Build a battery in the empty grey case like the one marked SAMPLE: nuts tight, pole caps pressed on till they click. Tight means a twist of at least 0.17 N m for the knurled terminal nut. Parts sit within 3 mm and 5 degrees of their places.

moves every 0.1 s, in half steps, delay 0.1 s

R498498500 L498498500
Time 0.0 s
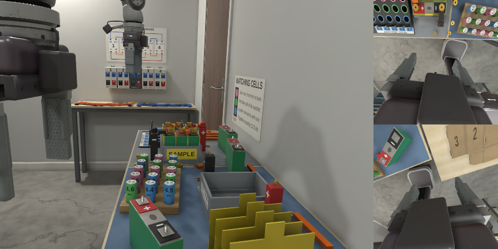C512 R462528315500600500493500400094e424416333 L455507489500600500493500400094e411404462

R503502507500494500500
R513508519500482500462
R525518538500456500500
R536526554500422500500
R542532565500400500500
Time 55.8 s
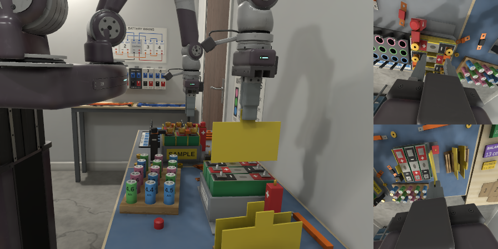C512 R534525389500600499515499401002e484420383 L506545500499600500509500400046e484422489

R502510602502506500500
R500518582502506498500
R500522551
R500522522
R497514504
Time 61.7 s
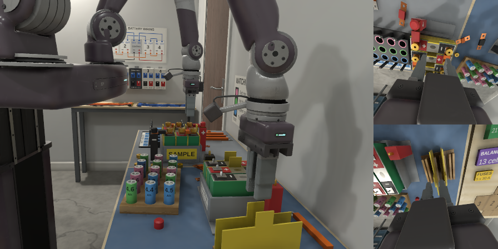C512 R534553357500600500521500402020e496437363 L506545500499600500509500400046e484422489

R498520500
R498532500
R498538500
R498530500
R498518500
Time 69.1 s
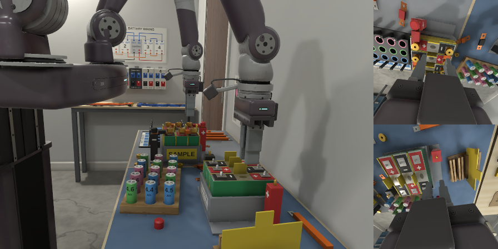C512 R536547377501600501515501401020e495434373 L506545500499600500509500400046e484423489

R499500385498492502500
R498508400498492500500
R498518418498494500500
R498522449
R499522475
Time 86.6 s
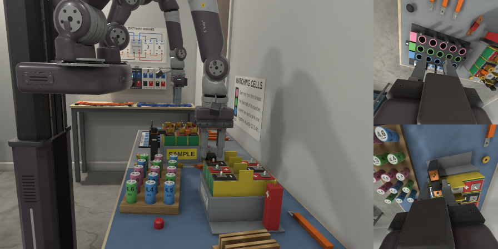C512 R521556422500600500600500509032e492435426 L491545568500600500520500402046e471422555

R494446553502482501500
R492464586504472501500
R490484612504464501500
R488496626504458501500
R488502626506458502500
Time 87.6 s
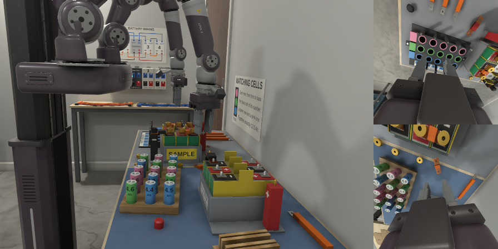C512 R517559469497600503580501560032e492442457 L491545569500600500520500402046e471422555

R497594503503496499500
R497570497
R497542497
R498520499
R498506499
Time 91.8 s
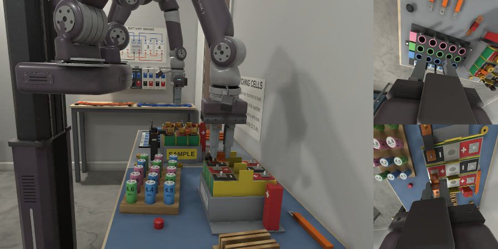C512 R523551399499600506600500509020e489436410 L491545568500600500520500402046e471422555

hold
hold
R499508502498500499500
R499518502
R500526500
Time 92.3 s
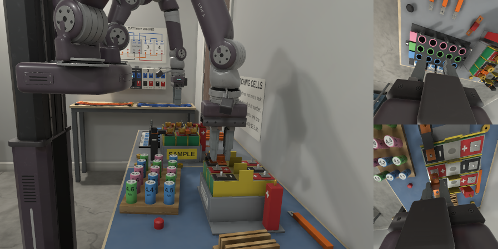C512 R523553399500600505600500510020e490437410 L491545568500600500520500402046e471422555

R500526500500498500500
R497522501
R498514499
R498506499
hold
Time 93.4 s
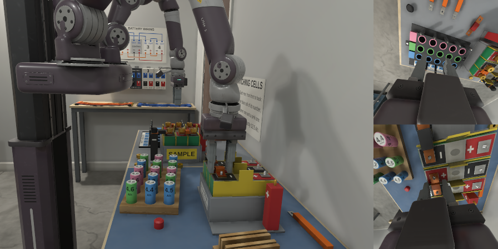C512 R523559399499600505599500510032e492442409 L491545568500600500520500402046e471422555

hold
R498498499
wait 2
R498484499 L512500510
R498466499 L529500522500502500486
R498448499496500499500 L553502540
R498440499492500500500 L573504554500504500500
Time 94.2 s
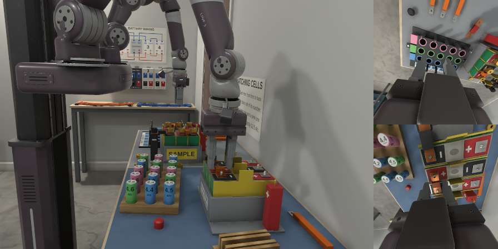C512 R523554399500600504599500510032e490436410 L496545571500600500519500402032e473425557

R500448500492500500500 L587506565500506500500
R500466500 L594506569501506498500
R498484499 L594508569501504498500
L590512566501504498500
L584532560501506498500
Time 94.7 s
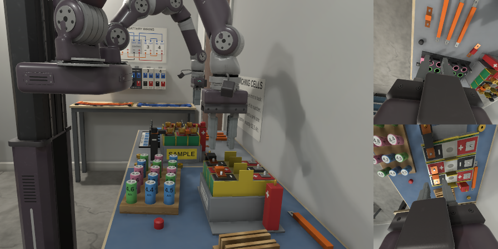C512 R523545399500600500599500510032e486430413 L520547589499600499515499401032e484439565

R498498499 L574556552
L549582536503504497500
L530600524
L513596511
L502584501
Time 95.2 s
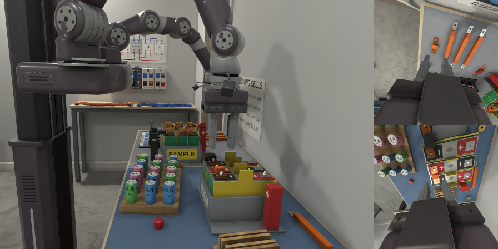C512 R523545399500600500599500510032e486430413 L535567600499600500511500401032e492466571

L499556497
L497534497
L498516499
hold
hold
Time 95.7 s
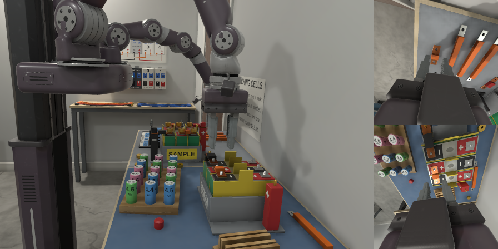C512 R523545399500600500599500510032e486430413 L535578600500600500511500401032e492474571

hold
L494512498
L492528498
L494532500
L497524501
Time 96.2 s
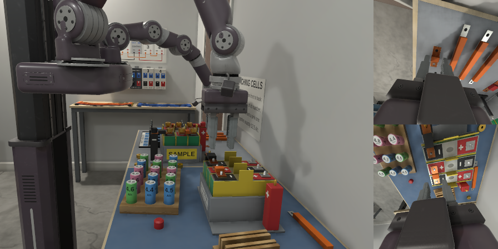C512 R523545399500600500599500510032e486430413 L534583600500600500511500401032e492479571

L498512499
hold
hold
L498498499500500500468
hold
hold
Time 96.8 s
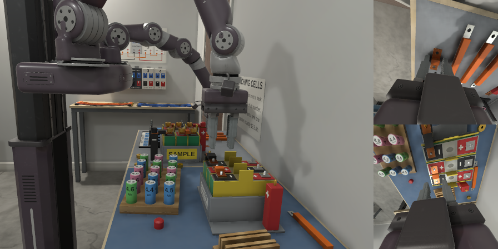C512 R523545398500600500599500510032e486430413 L534585600500600500511500401021e492481572

hold
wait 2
L498482499
L498460499
L500426500
L499400497
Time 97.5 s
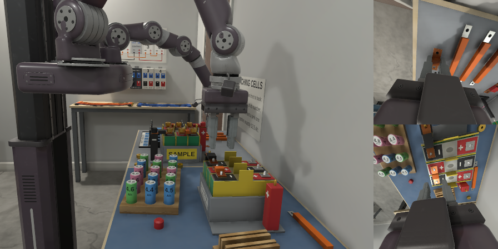C512 R523545399500600500599500510032e486430413 L534580600500600500511500401020e492472571

L499382491
L498380480
L499396458
L498420432497504501500
L497448411497518501500
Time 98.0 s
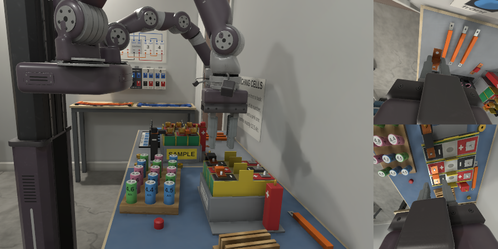C512 R523545399500600500599500510032e486430413 L534551594501600501511501401020e489447565

L497470396499534502500
L497486384499546502500
L498496380499554502500
L497498377498558499500
L497498375498558499500
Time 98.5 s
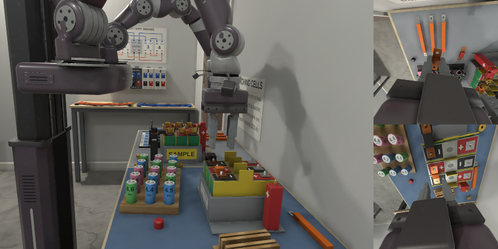C512 R523545398500600500599500510032e486430413 L534546564500600501473501404020e490437547

L497498375497556501500
L497500375499556502500
L495500377498558499500
L496500379498556499500
L497498377498556499500
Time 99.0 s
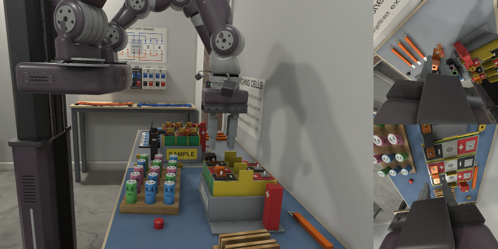C512 R523545398500600500599500510032e486430413 L534546531500600501429501430020e491434528

L497498377497556501500
L498500378497558501500
L498500380498556499500
L497500394498548499500
L496500413498540499500
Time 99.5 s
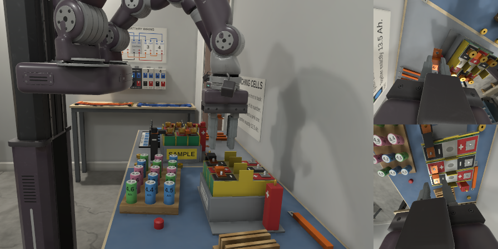C512 R523545398500600500599500510032e486430413 L533546499500600501403500474020e490436509

L496498438498526499500
L497498463498512499500
L498500485
L499500497500502500500
hold
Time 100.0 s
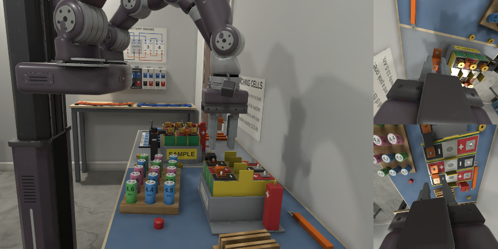C512 R523545398500600500599500510032e486430413 L533546487500600500401500490020e490438504

L497498501
hold
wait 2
L499498504
hold
hold
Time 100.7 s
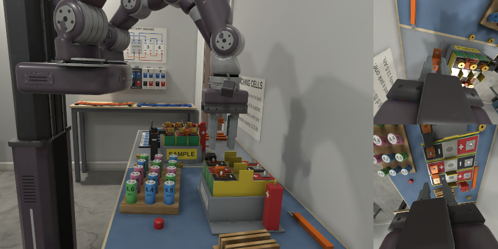C512 R523545398500600500599500510032e486430413 L533546487500600500400500490020e490438504

hold
B500497500
B501490500
B503479500
B504467500
B505457500
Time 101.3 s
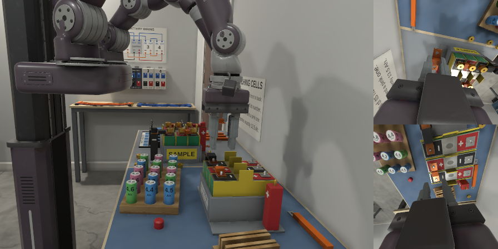C512 R524544393500600499599500510032e488430404 L534546482500600500400500490020e491438495

B506449501
B506444501
B507440500
B507438500
B507438500
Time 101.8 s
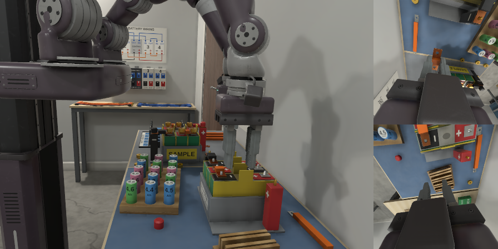C512 R529545363500600500599500510032e493430374 L539546452500600500400500490020e496438465

B507439501
B507443501
B506449500
B504458500
B503468500
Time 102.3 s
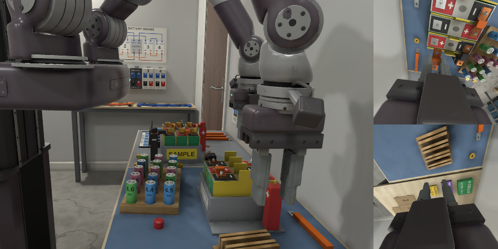C512 R534545332500600500599500511032e498430345 L544546421500600501400500490020e501438436

B503479500
B502489500
hold
hold
hold
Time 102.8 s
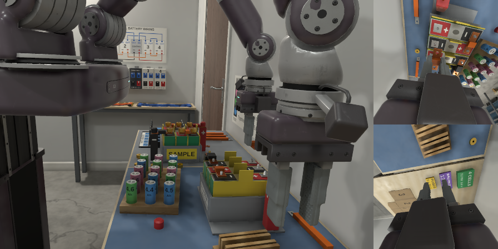C512 R536545325500600500599500511032e499430339 L546546414500600500400500490020e502438430

hold
hold
hold
hold
hold
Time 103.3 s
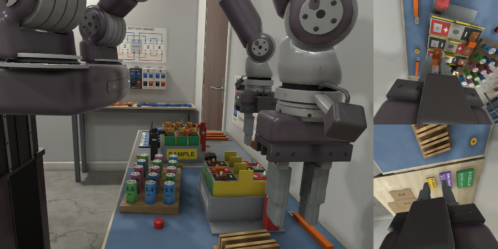C512 R536545325500600500599500511032e499430339 L545546413500600500400500490020e502438430

L502510501
R497498501 L506520495
L508522494
L508518496
hold
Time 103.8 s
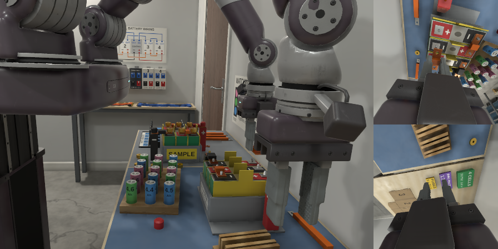C512 R536545325500600500599500511032e499430339 L547550413500600500400500490020e504442429

L497500501
hold
hold
hold
L499508504
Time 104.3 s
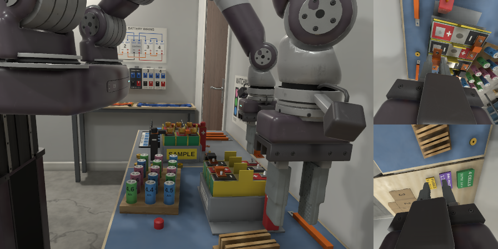C512 R535545325500600500599500511032e499430339 L547551412500600500400500490020e504442429

L500518506500498500500
L498524506
L497526503
L497520503
L497514503
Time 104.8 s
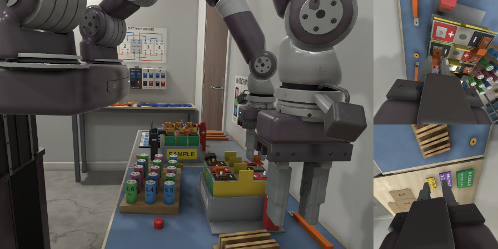C512 R536545325500600500599500511032e499430339 L548557413500600500401500489020e506447429

L497508501
hold
L499498502
hold
hold
hold
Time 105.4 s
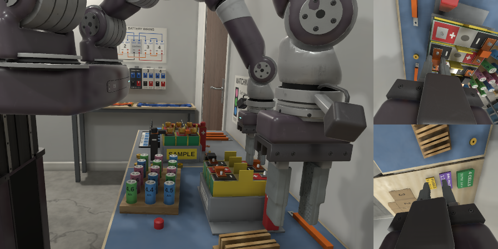C512 R536545325500600500599500511032e499430339 L548559413500600500401500489020e506448429

L497498501500500500512
hold
hold
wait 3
L497480503
L495462509
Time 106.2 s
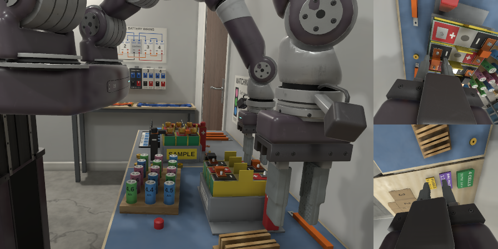C512 R536545325500600500599500511032e499430339 L548558413500600501401500489032e506447429

L493450527500494500500
L489448549500486500500
L481464580500478500500
L475482605500470500500
L473494619500466500500
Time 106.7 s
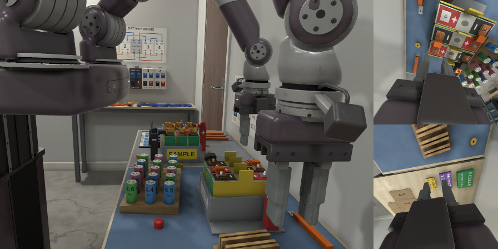C512 R535545325500600500599500511032e499430339 L545548426500600500403500477032e502435439

L471496623500464500500
L471498623502464501500
L471498623502466501500
L472500621502466501500
L471500623502466501500
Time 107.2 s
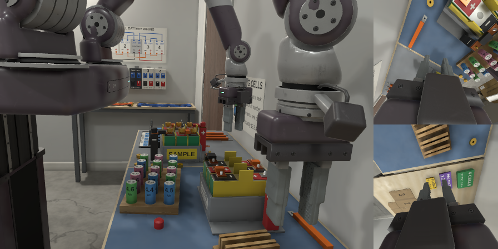C512 R536545325500600500599500511032e499430339 L538547459501600500415500447032e500431459

L471498623502466501500
L472498621502466501500
L472500621502466501500
L472500621502466501500
L471500623502464501500
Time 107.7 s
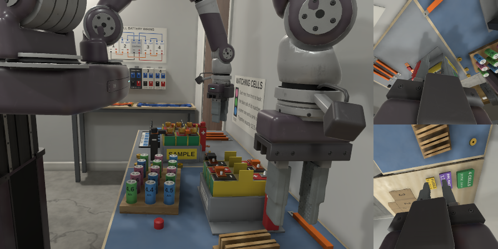C512 R536545325500600500599500511032e499430339 L531547492500600499436500423032e495432480

L471500623502464501500
L471500623502466501500
L472506621502466501500
L474524614502466501500
L477546598503468499500
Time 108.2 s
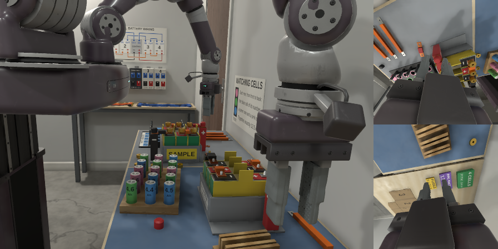C512 R535545325500600500599500511032e499430339 L524548524500600499464499407032e490439498

L483576574503470499500
L489596547502472501500
L495598522
L496590507504494499500
L498562499
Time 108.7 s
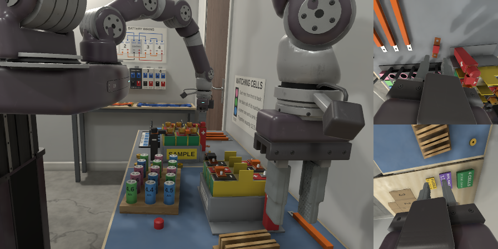C512 R536545325500600500599500511032e499430339 L521571539500600499486499401032e491461508

L499538497
L499518497
hold
hold
hold
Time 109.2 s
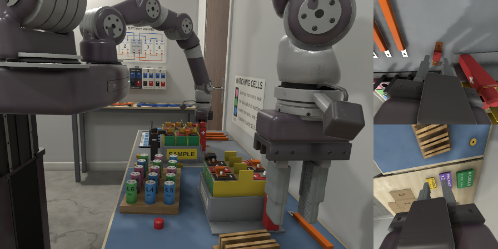C512 R536545325500600500599500511032e499430339 L521578539500600501486501401032e492465509

hold
L499498497
L499498496
hold
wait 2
L499514497498498499500
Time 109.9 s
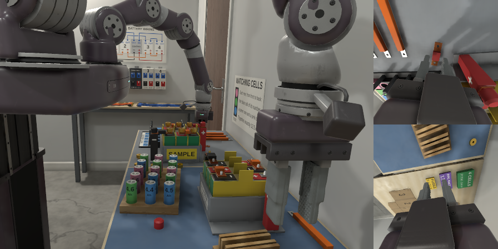C512 R536545325500600500599500511032e499430339 L521578539500600501486501401032e492465508

L499530496
L499532497500498500500
L498526499
L499514497
hold
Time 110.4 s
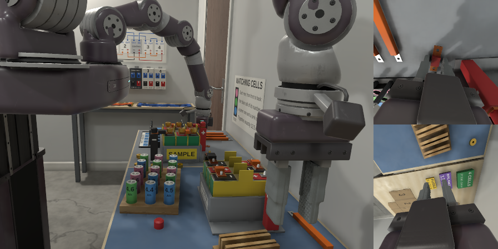C512 R536545325500600500599500511032e499430339 L521585538500600500487500401032e493472509

L498498499
L498498499500500500468
L498498499
hold
hold
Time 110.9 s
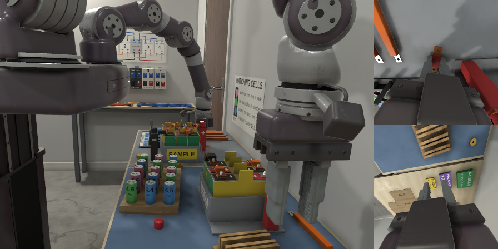C512 R536545325500600500599500511032e499430339 L521585538500600500487500401020e493472509

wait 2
L498482499
L498460499
L498426499
L499400497
L501384492500506500500
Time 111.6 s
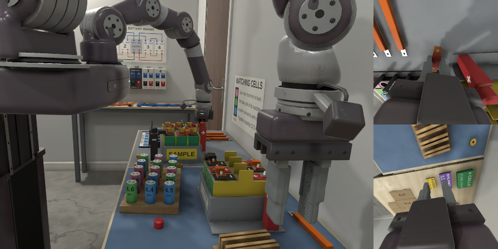C512 R536545325500600500599500511032e499430339 L521571538500600500487500401020e491459508

L502382482500512500500
L507396458497520501500
L513418433497524501500
L517446407499528502500
L521472389499530502500
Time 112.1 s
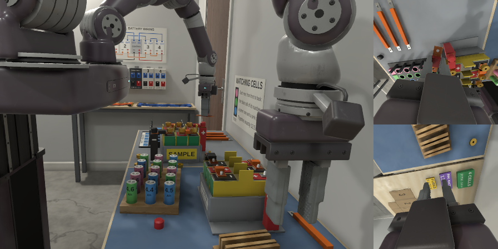C512 R535545325500600500599500511032e499430339 L524547524500600501469501405020e490437496

L523486381498530499500
L522494379498530499500
L520498378497530501500
L522498379498530499500
L522498379498530499500
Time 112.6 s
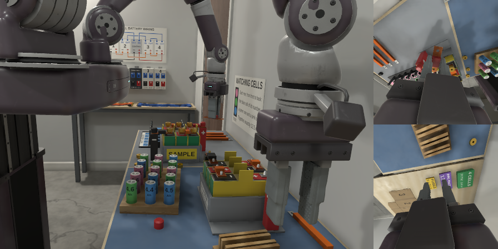C512 R536545325500600500599500511032e499430339 L530546492500600501444501417020e495431477

L522500379498530499500
L524500379498530499500
L521500381498530499500
L522498379498530499500
L522498379497530501500
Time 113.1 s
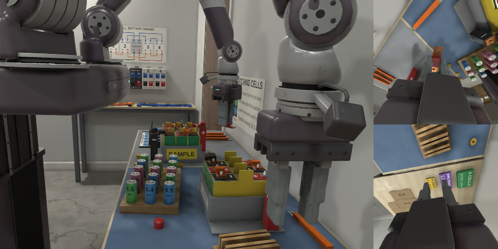C512 R536545325500600500599500511032e499430339 L536546460500600501424501435020e499430457

L521500381497528501500
L524500379498528499500
L524500379496530499500
L524498379496530499500
L522498379498530499500
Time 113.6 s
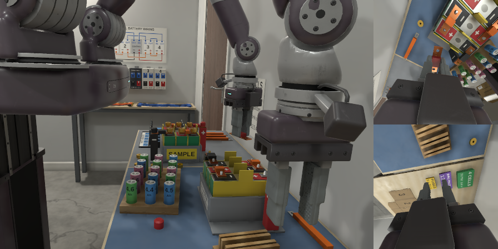C512 R536545325500600500599500511032e499430339 L543546428500600501409500458020e501434438

L522500379498530499500
L522500379498530499500
L523500381498530499500
L520508397498526499500
L514516416498522499500
